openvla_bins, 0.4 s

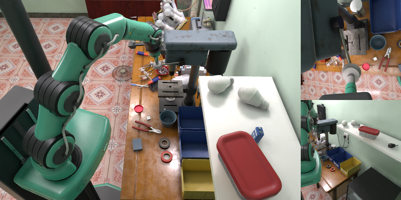R 35 -163 1136, 12 30 94, -2 95 -30, 40. Camera 1939, 0 -63 -77

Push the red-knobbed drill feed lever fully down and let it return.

140 100 91 148 110 133 255
